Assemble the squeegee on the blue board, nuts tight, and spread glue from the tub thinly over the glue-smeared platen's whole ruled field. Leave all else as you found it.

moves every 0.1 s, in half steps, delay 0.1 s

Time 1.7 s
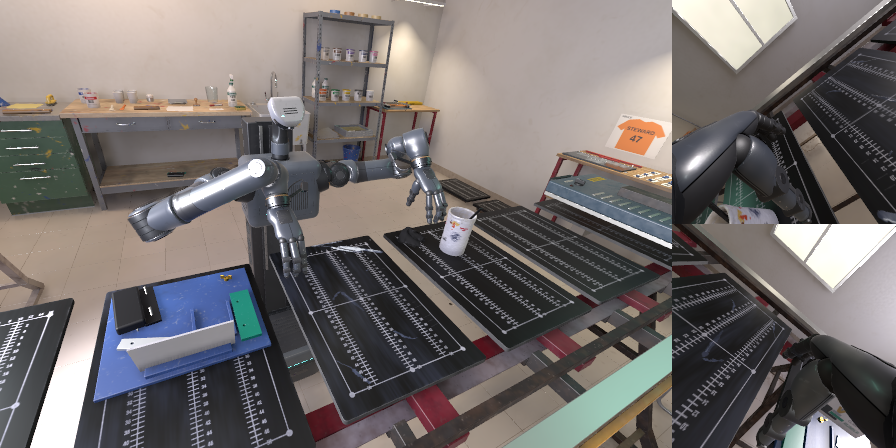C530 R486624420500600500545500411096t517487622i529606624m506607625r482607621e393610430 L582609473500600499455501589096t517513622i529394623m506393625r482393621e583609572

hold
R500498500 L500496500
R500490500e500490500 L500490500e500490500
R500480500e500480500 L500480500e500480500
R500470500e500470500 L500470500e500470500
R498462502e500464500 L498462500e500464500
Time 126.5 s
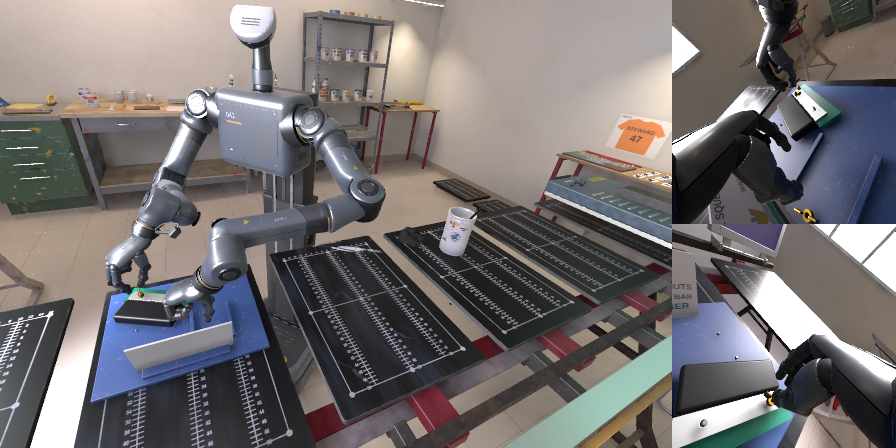C530 R387643404502600494436497423010t517534624i525561625m506560624r487541567e364615508 L434644381501600500599499488025t517487624i525433625m506456575r487460567e528581425

R498500486483444496500t500504500i500495500m500495500e448482538 L538504481492540481500t500490500i500503500
R498498486483442496500t500504500i500495500m500495500e446476533 L530504484494532485500t500489500i500502500
R496498484483442496500t500505500i499494500m500495500 L523504489495524489500i500501500
R494500485483444494500t500505500 L513500492497514492500t500493498i499508497m500500499r500500499
R496500484483444494500t501506498i500496499m500497499r500500499 L508500497499506494500t500498500i500501500m500500501r500501500
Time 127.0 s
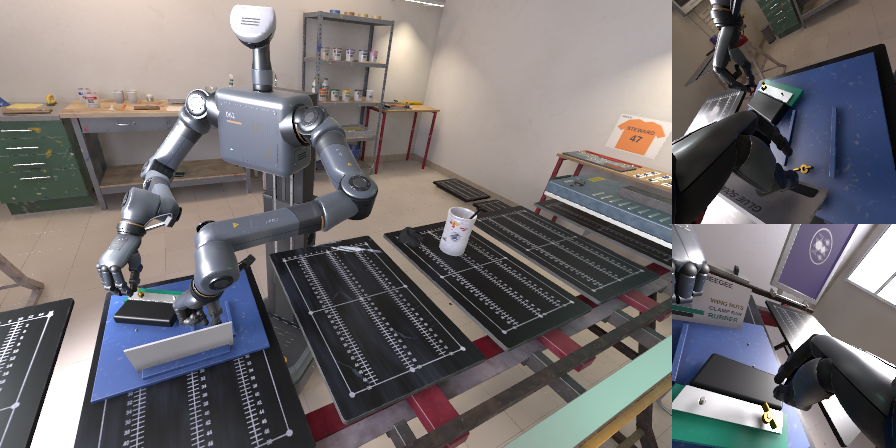C530 R386643399511598483484485403000t517539624i524554625m506552625r487541567e351609516 L442645377514599492589483458009t517473624i525438625m506456575r487460567e524578422

R496498484483442496500t503521491i499489495m500490494r500500497 L502500500500502498500t500498499i500502499m500500501r500501500
R496498482483442496500t503523490i499488495m500489494 Lt501489497i499509497m500500498r500500499
R494498483483444496500t502515494i499491496m500493496r500500497 Lt500499501i500498501m500499500r500499500
R490498483485450496500t501506498i500495498m500498499r500500497e459422463 Lt500496499i500502499m500500499
R490498485487456495500t500501500i500498500m500501501r500500497e483452462 Lt501489497i500508497m500500498r500500498
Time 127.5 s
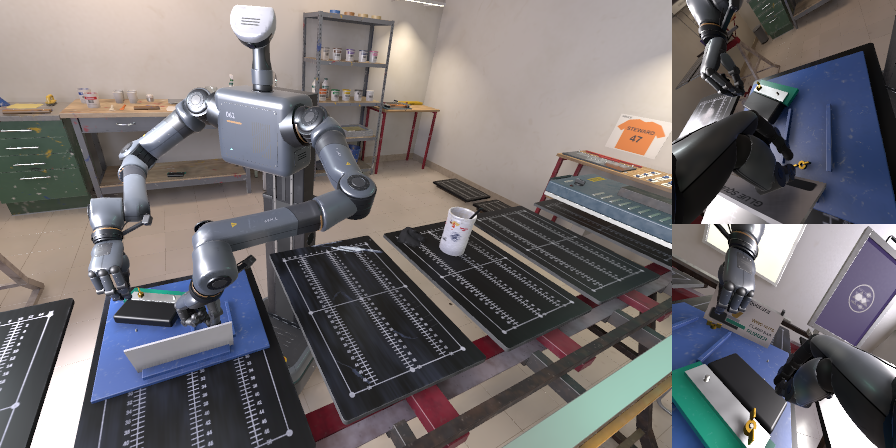C530 R386643395525594478534470411000t517544623i524552625m506549623r487541564e338591510 L443644376516598491588482457000t517466623i524444623m506456574r487460566e523578422

R494498487488460497500t500501500r500500497e504484467 Lt500502501i501496501m500500501r500500501
R499496488490462497500i500498499
R501496492492468497500t500502499r500501499 L498500500m500500502
R501498494494476499500i500498499r500501500 L500502500
R500500498496486498500r500500501 L500500500
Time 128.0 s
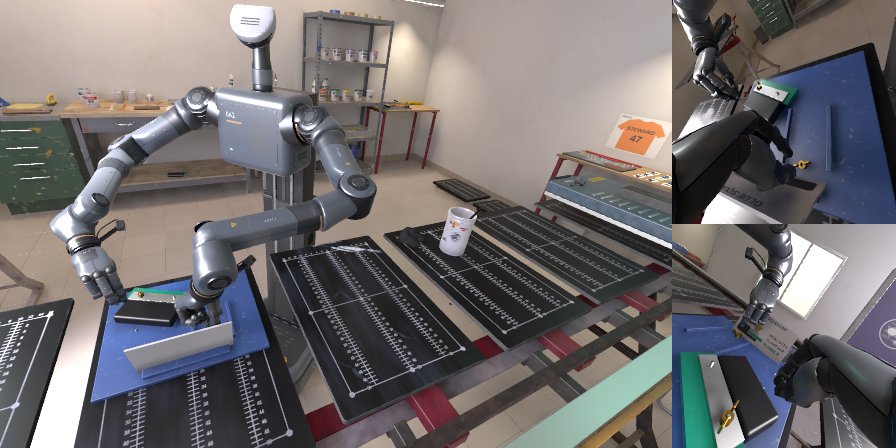C530 R385642392536591479560460431000t516542623i524553625m506550624r487541560e341591502 L443645376516598491588482457004t517468624i525440625m506456575r487460567e523578422

R500500500r500500501 Li500499500
hold
hold
hold
hold
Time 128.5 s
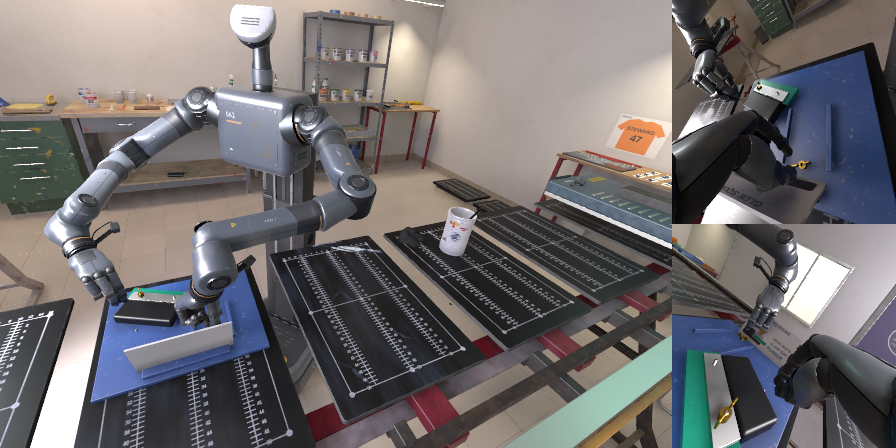C530 R385642392537591479563459434000t516542623i524553625m506550624r487541561e342591502 L443645376516598491588482457005t517469624i525438625m506456575r487460567e523578422

hold
R500498500 L500500502
hold
R502498502t500503499m500499499 L502500500
L502500500
Ri500497499
Rm500499500 L502504502
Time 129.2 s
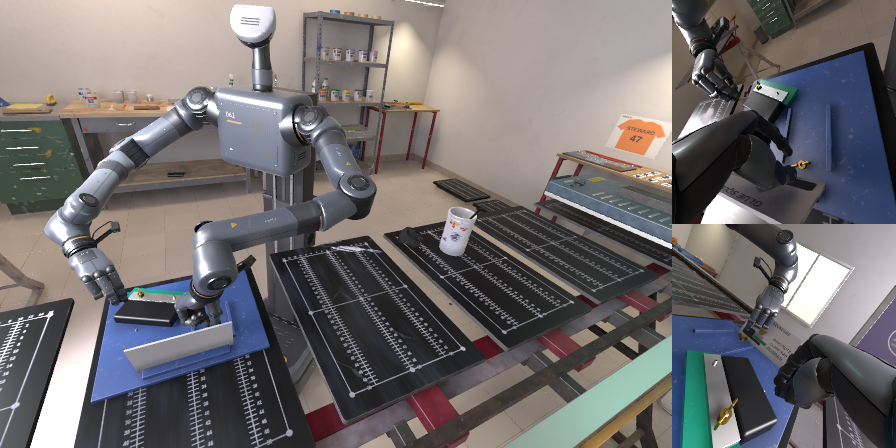C530 R386642392537591479563459434000t516542623i524553625m506550624r487541561e342591502 L443645377516598491588482457005t517469624i525438625m506456575r487460567e523578422

L503520508500498500500
L505536511502496502500
L505542509502496502500
L504538503
L504534502
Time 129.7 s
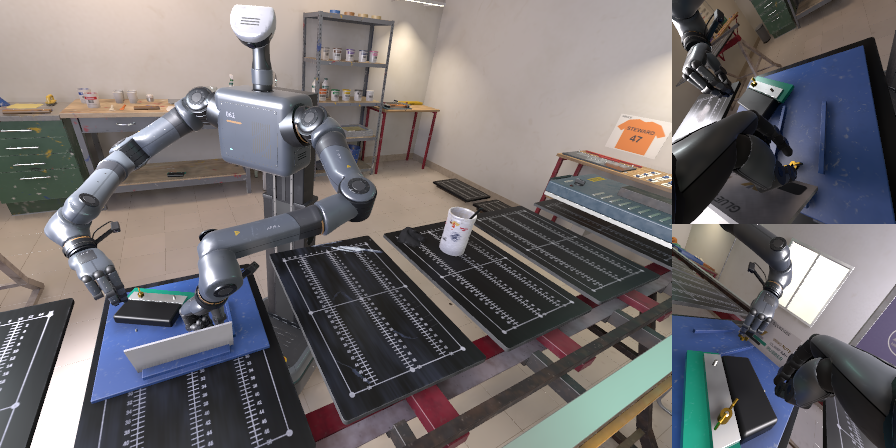C530 R386642392537591479563459434000t516542623i524553625m506550624r487541561e342591502 L444652378515599493590483459005t517469624i525438625m506456575r487460567e524582424

L504528500
L502516500
R498500500 Lt500498500i500498501
R500502496 L504510498t500494500i500502501
hold
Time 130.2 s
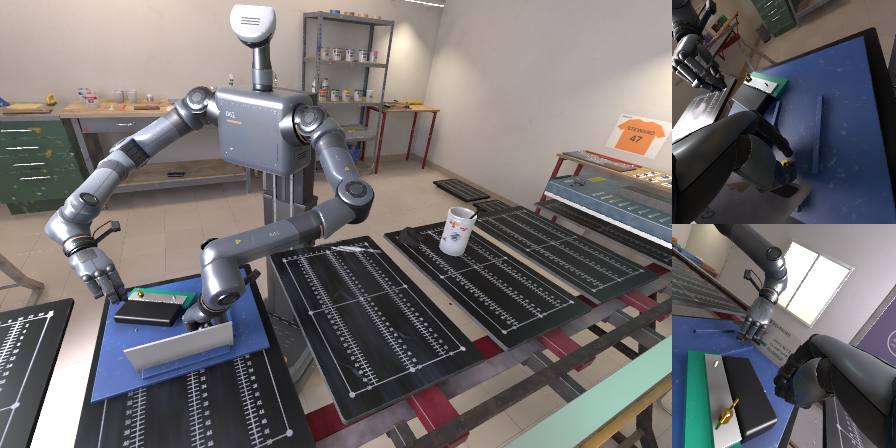C530 R385642392537591479563459434000t516542623i524553625m506550624r487541561e342591502 L444656379515599493590484459003t517468624i525441624m506456575r487460567e523583424

Lt500494500i500502501
Lt500494499i500504500
Lt500494500i500505500
Li500505500
L508510497500494498500t500501500
